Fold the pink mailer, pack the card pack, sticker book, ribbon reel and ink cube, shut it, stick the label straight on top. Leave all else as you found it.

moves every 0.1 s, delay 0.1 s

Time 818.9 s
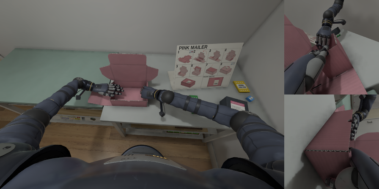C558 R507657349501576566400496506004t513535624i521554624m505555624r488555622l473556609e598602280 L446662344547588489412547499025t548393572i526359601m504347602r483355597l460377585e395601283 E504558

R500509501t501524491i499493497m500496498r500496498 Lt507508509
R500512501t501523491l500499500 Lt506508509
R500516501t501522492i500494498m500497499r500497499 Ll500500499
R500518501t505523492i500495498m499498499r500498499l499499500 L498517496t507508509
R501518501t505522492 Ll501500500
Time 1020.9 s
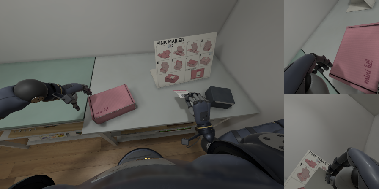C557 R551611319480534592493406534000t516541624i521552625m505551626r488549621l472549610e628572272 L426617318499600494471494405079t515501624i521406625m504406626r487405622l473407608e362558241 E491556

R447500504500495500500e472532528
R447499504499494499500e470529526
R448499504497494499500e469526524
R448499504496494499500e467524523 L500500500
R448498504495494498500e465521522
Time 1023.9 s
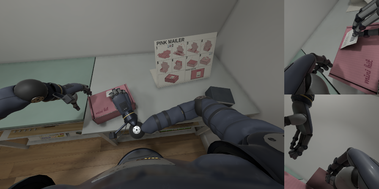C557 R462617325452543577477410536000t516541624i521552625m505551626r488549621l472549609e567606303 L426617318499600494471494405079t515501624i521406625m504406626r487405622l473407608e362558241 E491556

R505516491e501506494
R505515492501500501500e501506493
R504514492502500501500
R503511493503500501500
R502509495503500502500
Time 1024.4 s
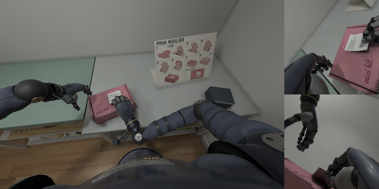C557 R464626321452541578478409534000t516541624i521552625m505551626r488549621l472549609e568610300 L426617318499600494471494405079t515501624i521406625m504406626r487405622l473407608e362558241 E491556

R501505497
hold
hold
hold
hold
R501500500501499500500
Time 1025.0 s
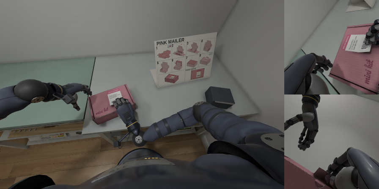C557 R464627320451538578480408532000t516541624i521552625m505551626r488549621l472549609e567611298 L426617318499600494471494405079t515501624i521406625m504406626r487405622l473407608e362558241 E491556

R502500500501498500500
R502500500500497500500
R502500500
hold
R501500499500499500500
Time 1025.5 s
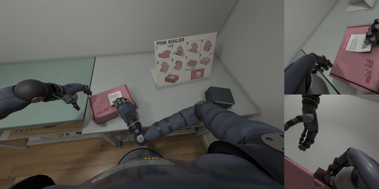C557 R465627320448538577479407531000t516541624i521552625m505551625r488549621l472549609e569610299 L426617318499600494471494405079t515501624i521406625m504406626r487405622l473407608e362558241 E491556

hold
hold
R500500500 L515503515495496501500
L529505531489492502500
L535506539487491503500
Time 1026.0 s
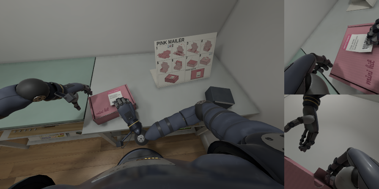C557 R465627320448537577478407531000t516541624i521552625m505551625r488549621l472549609e570610300 L428618320499600492473492404079t515501624i521406625m504406626r487405622l473407608e363560246 E491556

L535507539487492503500
L534506536488492502500
Rt499508497r500501500 L534506535488491502500e542503555
L534506536488491502500e545500550
L532508535489492502500
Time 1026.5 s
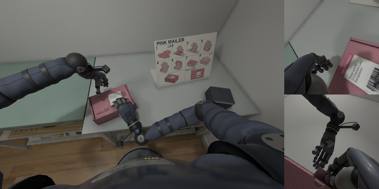C557 R465627320448538577478407531000t516540624i521552625m505551625r488550621l472549609e570610300 L449622341498593464492464407079t515501624i521406625m504406626r487405622l473407608e388565286 E491556

L524518525492494502500
L514527513495496501500
L505528504
L500523500
L499519499
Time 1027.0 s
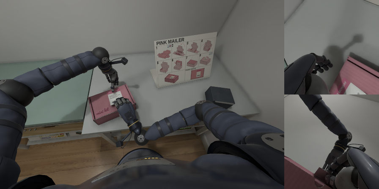C557 R465627320448538577479407531000t515540624i521552625m505551625r488550621l472549609e569610299 L458631350500588453500453412079t515501624i521406625m504406626r487405622l473407608e400569294 E491556

L500517500
L500511500
Lt501495501
Lt501493501
L499507497t502492502
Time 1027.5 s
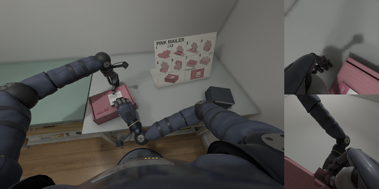C557 R465627320448538577479407531000t515540624i521552625m505551625r488550621l472549609e569610300 L458637351500588453500453412085t514506623i521406625m504406626r487405622l473407608e401572294 E491556

Rt500506498i500496498m500497498r500501500 Lt502491502
R500498500t500502499i500499499m500499499r500501500 Lt502490502
R500497500t500499500i500501500m500501500l500501500 Lt502488502
R500496501t500498500i500502500m500502500r500502500l500503500 Lt503487502
R500496500t500499500i500501500m500501500r500501500l500502500 Lt503486502
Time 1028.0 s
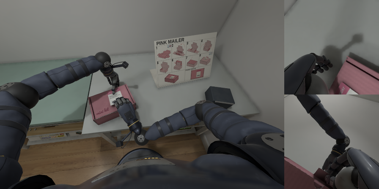C557 R465627320448538577479407531000t515539624i521553625m505551625r488551621l472549609e569610300 L458637351500588453500453412085t514506624i521406625m504406626r487405622l473406608e401572294 E491556

R500497500t500498500i500502500m500502500r500502500l500502500 Lt503486502
Rt500493500i500507500m500509500r500508500l500509500 Lt503485502
Rt500491500i500508500m500510500r500509501l499514500 Lt503484502
Rt499491500r500508501l500510500 Lt504483502
Rt499494500i500503501l500506500
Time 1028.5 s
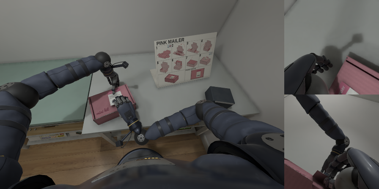C557 R465626320448538577479407531013t516531624i521559625m505560625r488559621l472559610e570609300 L458636351500588453500453412084t514505624i521406625m504406626r487405622l473406607e401572295 E491556

Lt504482501
R502500497i500501500r499501500 Lt504481501
R504500493 Lt504481501
R505501489t499500499r500501500 Lt504481501
R507501485t500501499e503502497 Lt502480501
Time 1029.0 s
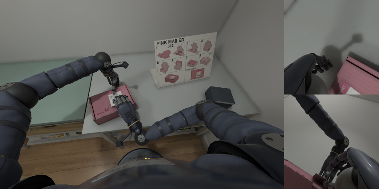C557 R465625319448537577479407531022t515526625i521563625m505563625r487563621l472565610e570610300 L458636350500588452499452412083t516504624i521406625m504406626r487405622l473406607e401572295 E491556

R509501481t501501499e504503496 Lt501478501
R509501480e505504493 Lt499478501
R505500486t502501500e503504494 Lt499477501
Rt501503501e500501498 Lt499476501
Lt499477501
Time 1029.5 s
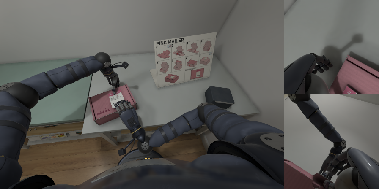C556 R469625312448537577479407531020t515527624i521563625m505563625r488564622l472565610e572611298 L458636350500588453499453412082t517504624i521406625m504406626r487405622l473406607e401572295 E491556

R499501502 Lt499476501
Lt498475501
R500501501
R500502503 Lt498475501
Lt498474501
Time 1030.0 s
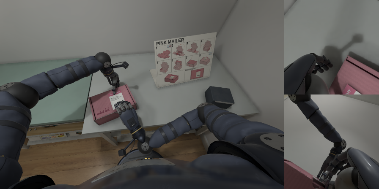C557 R469625311448537577479407531017t515530625i521563625m505563625r488564622l472565610e572611298 L458636350500588453500453412082t516503624i521406625m504406626r487405622l473406607e401572295 E491556

hold
R499501502
Lt498473501
hold
R509498497t500492500i500508500m499509500r500508500l500509500
R528493489t500489500i500511500m499512500r500510500l500510500 Lt498472500
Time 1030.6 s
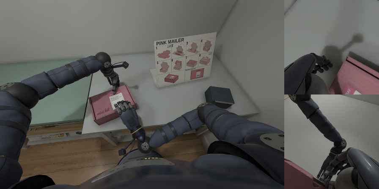C556 R469626312448537577479407531017t515530625i521563625m505563625r488564622l472565610e572611298 L458636350500588453500453412081t516502624i521406625m504406626r487405622l473406607e401572295 E491556

R543489491r500509500l500509500e539487498
R548487502m500504500e545477501
R548486513e548470500 Lt498472500
R547486517e548466497 Lt498472500
R547486517e547463493
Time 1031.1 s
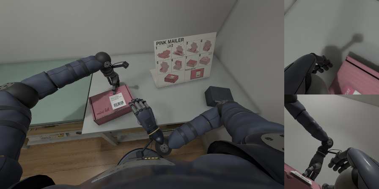C556 R490619310448538577479407531039t515520625i521574625m504574625r488574622l472576610e592602297 L458636350500588452500452412081t515502624i521406625m504406626r487405622l473406607e401572295 E491556

R548486517e546460488 Lt498471500
R536489514e535468488
R516495508e515485494
Lt499471499
hold
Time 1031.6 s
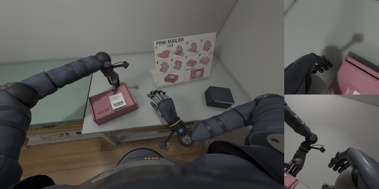C556 R511613316448537576479407531039t515520625i521574625m504574625r488574622l472576610e612585292 L458636350500588452500452412080t514501624i521406625m504406626r487405622l473406607e400572295 E491556

Lt499471499
hold
hold
R499501504 Lt499471499
hold
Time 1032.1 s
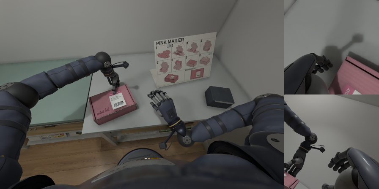C556 R511613316448537577479407531039t515520625i521574625m504574625r488574622l472576610e612585292 L458636350500588452500452412080t515501624i521406625m504406626r487405622l473406607e401572295 E491556

hold
hold
L497501502t498472500
L498494501504499501500
L500493498510499500500t500478500e487495493
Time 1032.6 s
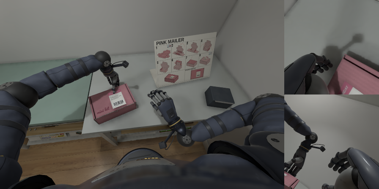C557 R511613317448537577479407531039t515520625i521574625m504574625r488574622l472576610e612585292 L458634350500588453500453412071t513492625i521406625m504406626r487405622l473406607e401572295 E491556

L501494495517500500500t501486499e480494488
L501494492520500500500t502493500e479499485
L502495492520500500500t503498500
L502495492520500500500t504504500
R500501501 L503495492520500500500t504508500
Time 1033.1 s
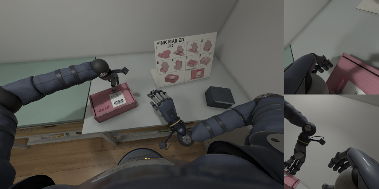C557 R511613316448538577479407531039t515520625i521574625m504574625r488574622l472576610e612585292 L459630348500598482501482402060t512481625i521406625m504406626r487405622l473406607e392570289 E491556

L503494491519500500500t503511500
L503494491518500500500t502512500
L503499493512500500500t500511500
L503505493t499508499
L504506490t499506499
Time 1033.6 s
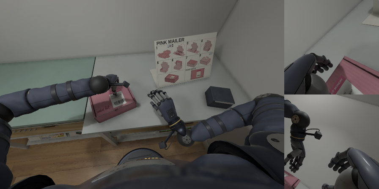C557 R511613317448538577479407531039t515520625i521574625m504574625r488574622l472576610e612585292 L461628345500599511501511401075t516496625i521406625m504406626r487405622l473406607e387574283 E491556

L506506486t500506499
L507506484t501507500e499502499
L506505484t501507500
L506505484t502507499
L507505484t502506499
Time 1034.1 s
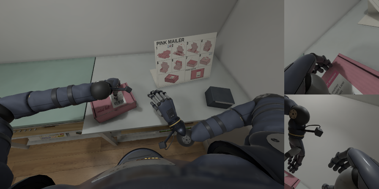C557 R511613316448538577479407531039t515520625i521574625m504574625r488574622l472576610e612585292 L464629338500599510501510401079t514500625i521406625m504406626r487405622l473406607e387575282 E491556

L507504484
L507504484
L507503484t502502500
L507503485t502501500
L504503491
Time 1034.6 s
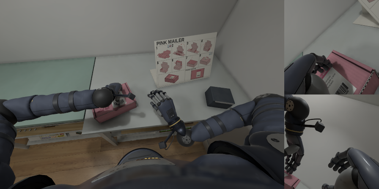C557 R511613316448538577479407531039t515520625i521574625m504574625r488574622l472576610e612585292 L467629330500600510501510400083t515504624i521406625m504406626r487405622l473406607e388578282 E491556

Lt501499500
hold
L500502499
Lt501499500
hold
L499499499
L492485498500501500500t501498501e490488497
L482470496500502500500e481477491
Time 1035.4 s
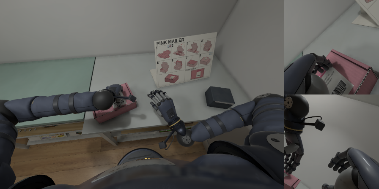C557 R511613316448538577479407531039t515520625i521574625m504574625r488574622l472576610e612585291 L468628328500600510501510400080t516502624i521406625m504406626r487405622l473406607e389579282 E491556

L472469492496503500500t499499500e473473482
L464477488491504500500e469472473
L460482486490506499500
L459483486491507497500
L458484485493508496500
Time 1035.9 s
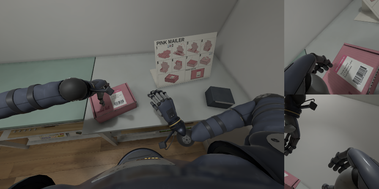C557 R511613316448538576479407531039t515520625i521574625m504574625r488574622l472576610e612585291 L450615323501600498492498400079t515501624i521406625m504406626r487405622l473406607e374565270 E491556

L458484485497508495500
L459484484502506496500
L460484483506503499500
L461484483510500502500
L464486484512499505500
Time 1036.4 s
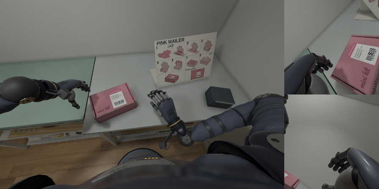C557 R511613316448538576479407531039t515520625i521574625m504574625r488574622l472576610e612585291 L428606314506600500482501402079t515501624i521406625m504406626r487405622l473406607e361555239 E491556

L478492490508499504500
hold
L500501501
hold
L500500500
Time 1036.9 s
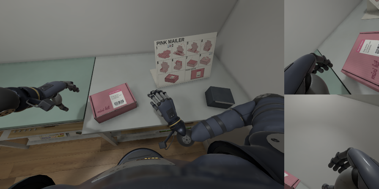C557 R511613316448538577479407531039t515520625i521574625m504574625r488574622l472576610e612585291 L420603311502600510483510402079t515501624i521406625m504406626r487405622l473406607e360551222 E491556

hold
L500499499
hold
hold
hold
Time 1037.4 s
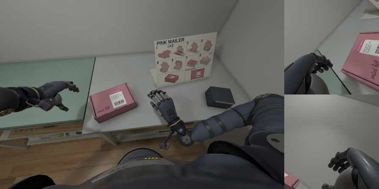C557 R511613316448538577479407531039t515520625i521574625m504574625r488574622l472576610e612585291 L420603311502600510483510402079t515501624i521406625m504406626r487405622l473406607e360551222 E491556

hold
L514506517496500498500
L529512535493499497500
L536515543497496499500e510515573
L536515542504493502500e516515566
L536513539506493503500e522520561
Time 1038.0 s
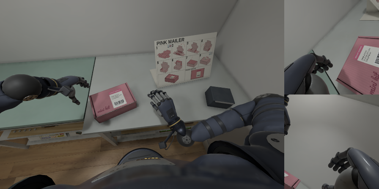C557 R511613316448538576478407531039t515520625i521574625m504574625r488574622l472576610e612585291 L432608325503600505487505401079t515501624i521406625m504406626r487405622l473406607e364558250 E491556

L536513537504494502500e527522557
L535514539502494501500e530517553
L534516540501494500500
L533518538501495500500
L530521532501496500500
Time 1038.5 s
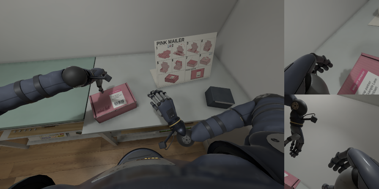C557 R511613316448538577479407531039t515520625i521574625m504574625r488574622l472576610e612585291 L449615344500600509498509400079t515501624i521406625m504406626r487405622l473406607e378566274 E491556

L519523518
L507525505
L500521499
L499516497e501505499
L502508494
